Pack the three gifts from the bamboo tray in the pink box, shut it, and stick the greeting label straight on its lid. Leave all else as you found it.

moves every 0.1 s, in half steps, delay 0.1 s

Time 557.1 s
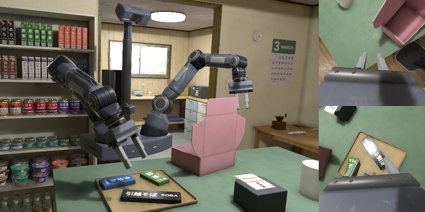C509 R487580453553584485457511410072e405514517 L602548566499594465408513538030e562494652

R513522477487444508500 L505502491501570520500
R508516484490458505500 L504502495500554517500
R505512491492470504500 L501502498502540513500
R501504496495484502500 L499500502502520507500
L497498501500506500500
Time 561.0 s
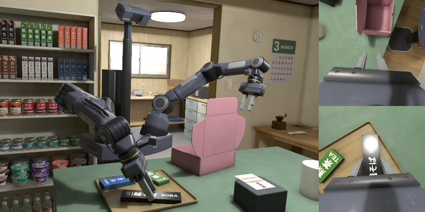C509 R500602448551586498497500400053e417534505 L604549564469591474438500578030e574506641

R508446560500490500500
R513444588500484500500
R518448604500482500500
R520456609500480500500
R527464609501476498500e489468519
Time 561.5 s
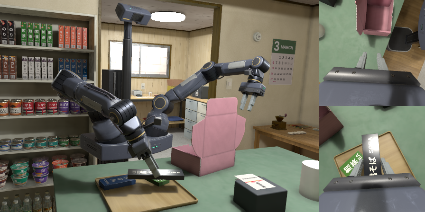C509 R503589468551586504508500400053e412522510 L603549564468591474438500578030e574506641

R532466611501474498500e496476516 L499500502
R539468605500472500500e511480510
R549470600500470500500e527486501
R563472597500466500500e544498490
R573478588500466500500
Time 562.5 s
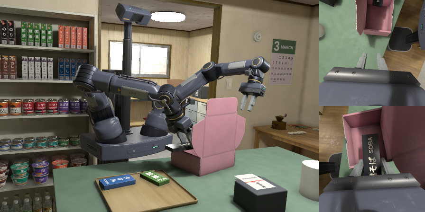C509 R538579518542586529557500418053e436517511 L604549564469591474438500578030e574506641

R583500572500490500500e586518503
R565500557501494498500e566516505
R543500541501496498500 L497498501
R520498522
hold
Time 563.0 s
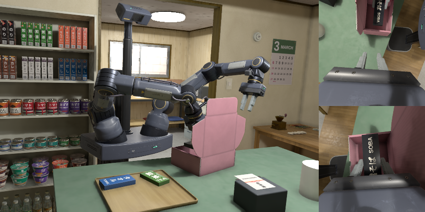C509 R553580532540586532562500421053e452519513 L604549564468591474438500578030e574506641

hold
hold
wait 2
R496496499
hold
hold
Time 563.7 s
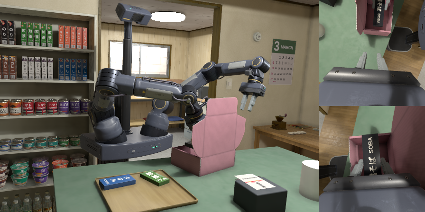C509 R553579532540586531561500421053e452519513 L604549564468591474438500578030e574506641

R496498501
hold
hold
R497516501
R497538501
R497556501
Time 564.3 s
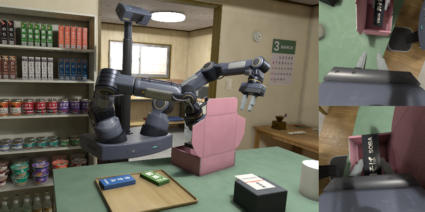C509 R553581532541586531561500421053e451520513 L604549564468591474438500578030e574506641

R497564501
R497568501
R497564501500500500513
R497548501
R497530501
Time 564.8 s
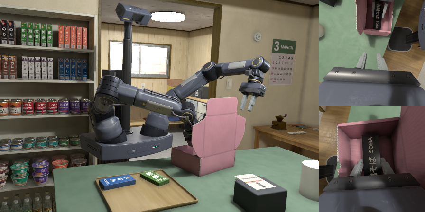C509 R553600532540586532562500421053e454528510 L604549564468591474438500578030e574506641

R496514501
hold
hold
hold
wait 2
R494476498
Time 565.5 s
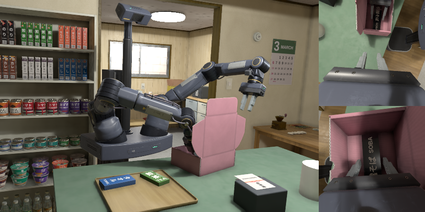C509 R553602532540586532561500421066e454529509 L604549564468591474438500578030e574506641

R486454493500500500509e481488500
R462432476
R435426457
R413436446500502500500
R401454437
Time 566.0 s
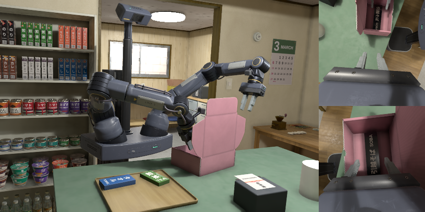C509 R541587523541586531561500421075e440521509 L604549564468591474438500578030e574506641

R396468433499502502500
R393476432499502502500e409490506
R389484431499502502500e410496508
R391492431499502502500e419500512
R391494429499502502500
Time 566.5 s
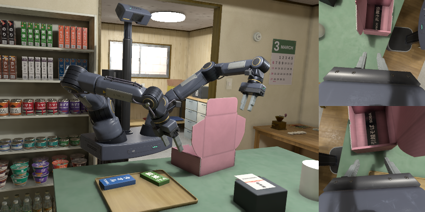C509 R515581507540587530559500419075e420518511 L604549564468591474438500578030e574506641

R395496433499502502500
R391500431499504502500
R389504431499504502500
R393508432499504502500e452516510
R391512429499504504500e457520508
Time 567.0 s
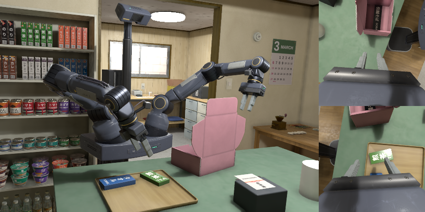C509 R484582486540587528556500417075e399518517 L604549564468591474438500578030e574506640

R396514429497506503500e466520505
R408512431497506503500
R427508442499506504500
R449504458499506504500
R476500479
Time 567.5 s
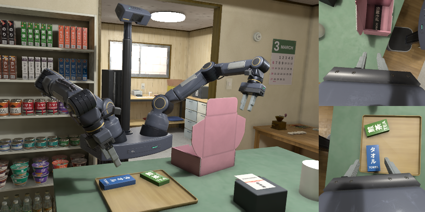C509 R462585469539589524552500415075e393523517 L604549564469591474438500578030e574506640

hold
R501498503
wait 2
R499498502
hold
R501498503
hold
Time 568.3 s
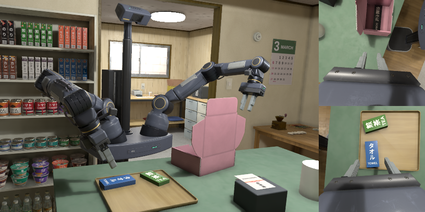C509 R462585468539589524552500414075e393523517 L604549564469591474438500578030e574506640

hold
hold
R506512506
R512528508
R519544513
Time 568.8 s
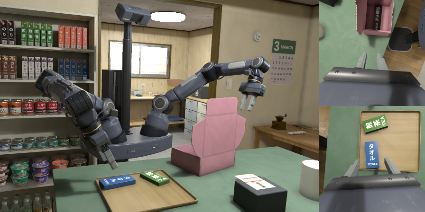C509 R463587469539589524552500414075e393524517 L604549564469591474438500578030e574506640

R521554514
R520552516
R519542513498500499497
R515532512
R511526510e501518492
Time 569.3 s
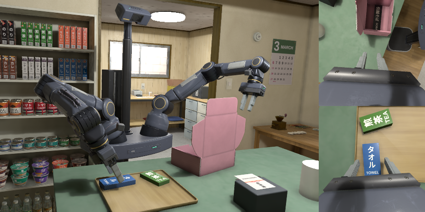C509 R468599472539589523552500414075e394527515 L604549564469591474438500578030e574506640

R506514506
hold
R499498502500500500497
hold
R499498502500500500497
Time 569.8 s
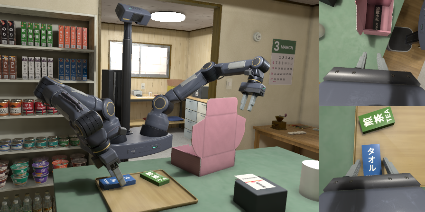C509 R469602473539589523552500414069e394530514 L604549564469591474438500578030e574506640

hold
R499498502500500500497
hold
R499498502500500500497
hold
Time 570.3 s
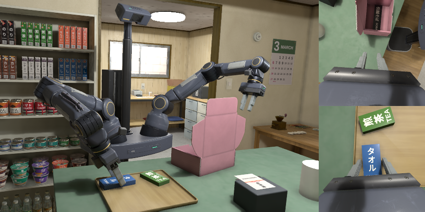C509 R469602473539589524552500414060e394529514 L604549564469591474438500578030e574506640

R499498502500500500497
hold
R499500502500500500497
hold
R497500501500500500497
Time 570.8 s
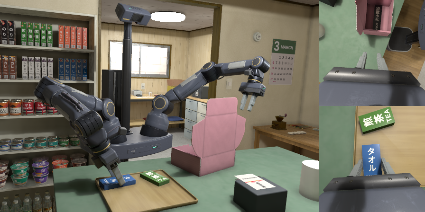C509 R469602473539589524552500414054e394530514 L604549564469591474438500578030e574506640

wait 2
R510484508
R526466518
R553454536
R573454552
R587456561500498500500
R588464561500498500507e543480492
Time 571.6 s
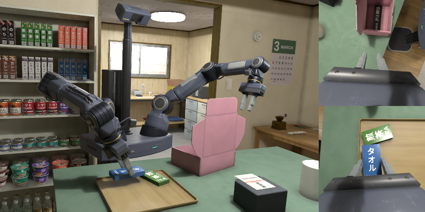C509 R482593481539589524552500415055e400522514 L604549564469591474438500578030e574506640

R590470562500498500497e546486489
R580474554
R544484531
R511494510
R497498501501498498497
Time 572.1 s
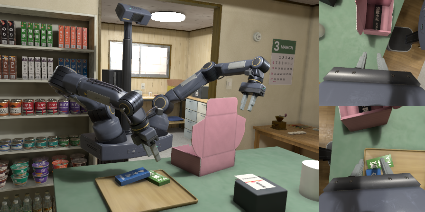C509 R500587493538589524553500415049e408519513 L604549564468591474438500578030e574506640

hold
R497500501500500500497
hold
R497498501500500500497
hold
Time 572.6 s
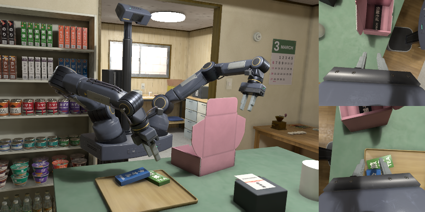C509 R499587493538589524553500415043e408519513 L604549564469591474438500578030e574506641

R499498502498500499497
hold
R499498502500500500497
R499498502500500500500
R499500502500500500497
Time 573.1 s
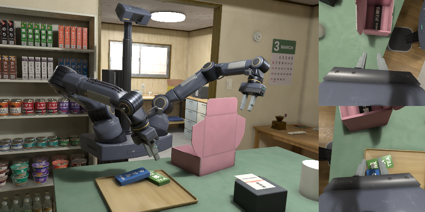C509 R500587493538589524553500415034e408519513 L604549564469591474438500578030e574506640

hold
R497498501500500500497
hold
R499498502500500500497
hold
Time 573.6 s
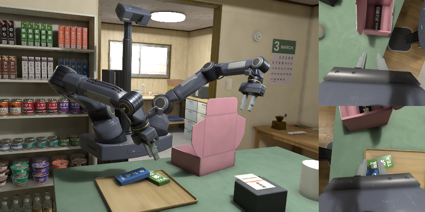C509 R499587493538589524553500415025e408519513 L604549564469591474438500578030e574506640

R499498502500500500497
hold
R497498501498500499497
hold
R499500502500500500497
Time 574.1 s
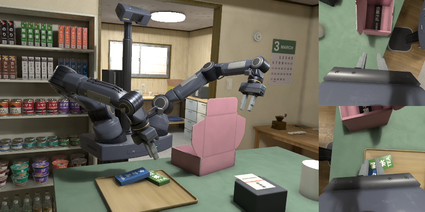C509 R499587493538589524553500415019e408519513 L604549564469591474438500578030e574506640

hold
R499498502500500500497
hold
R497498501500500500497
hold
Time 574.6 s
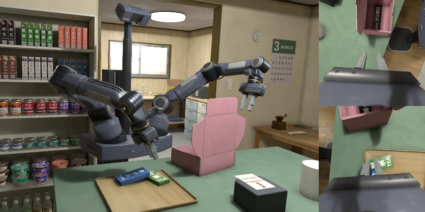C509 R500587493538589524553500415013e408518513 L604549564469591474438500578030e574506640

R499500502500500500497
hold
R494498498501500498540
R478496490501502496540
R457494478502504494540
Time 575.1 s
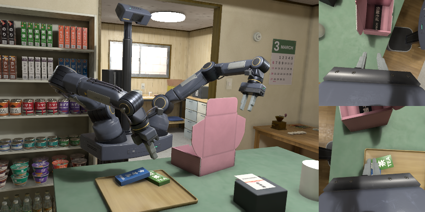C509 R499587493538589524553500416004e408519513 L604549564469591474438500578030e574506640

R436492464505504493540
R421492455505506491540
R415492453505506491540
R420490457505506491531
R434492464505504493500e463522508
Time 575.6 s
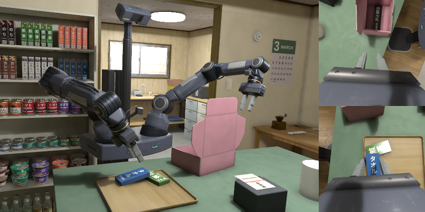C509 R483585483545586525550500413044e396520517 L604549564468591474438500578030e574506640

R454494475502504494500
R478498490
R494498500500500500500
hold
hold
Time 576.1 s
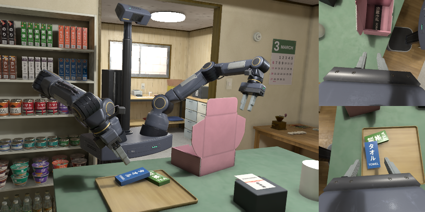C509 R472584477549583526547500412074e390523518 L604549564469591474438500578030e574506640

R507512505500498500500
R516526508500496500500
R524542511501494498500
R527550514501494498500
R526548516
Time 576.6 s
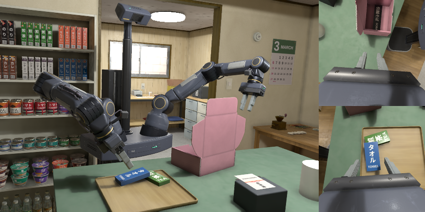C509 R476591478549583528550500413074e392528515 L604549564469591474438500578030e574506640

R522536514500498500497
R517530512
R514524509
R508514507
R503504503498500499497
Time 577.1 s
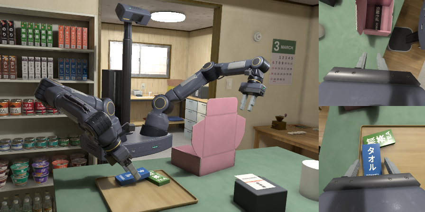C509 R481600481548582529551500414072e394531513 L604549564469591474438500578030e574506640

hold
R499498502500500500497
hold
R499498502500500500497
hold
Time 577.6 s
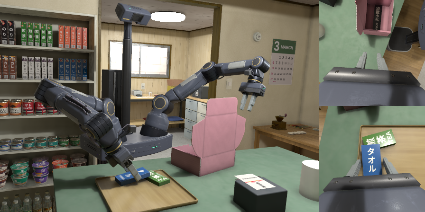C509 R482601482549582529551500414066e394531512 L604549564469591474438500578030e574506640

R497498501500500500497
hold
R499498502500500500497
hold
R499498502500500500497
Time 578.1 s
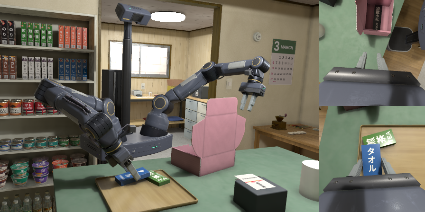C509 R482600481549582529551500414057e394531512 L604549564469591474438500578030e574506640

hold
R499498502500500500497
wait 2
R508482507
R519464517
R545452535497498501500
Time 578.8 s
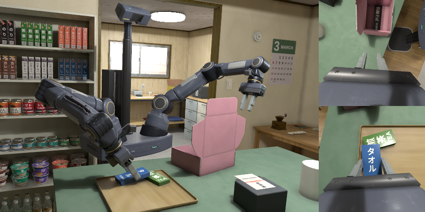C509 R482599482548582529551500414054e395531513 L604549564469591474438500578030e574506640

R567450550497496503500
R583454559e547472493
R583464559499498502500e548480492
R585470564499496504500e557480490
R585472564497496503500
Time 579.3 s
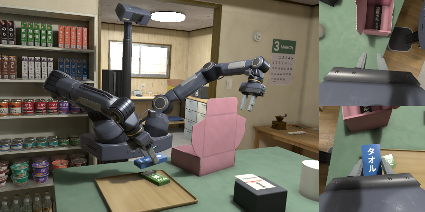C509 R502588496546584529554500416054e408521512 L604549564469591474438500578030e574506640

R585476564497496503500
R589478566
R588482563497496503500
R588484563497496503500
R589488566497496503500e590500498
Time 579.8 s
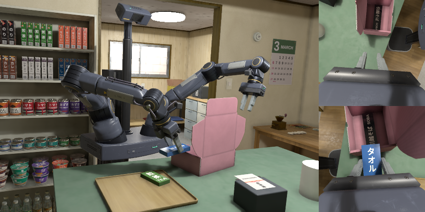C509 R526582513542586528557499418054e428516511 L604549564469591474438500578030e574506641

R585492564496494505500
R585494560496494505500
R584494557496494505500
R568494548496496505500
R545496533497496503500
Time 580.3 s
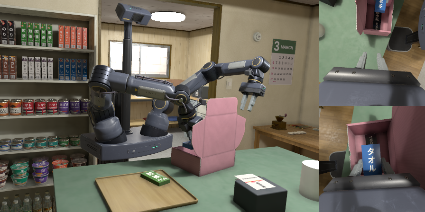C509 R549581529536589527561500421054e452517514 L604549564469591474438500578030e574506641

R522498516
hold
hold
hold
hold
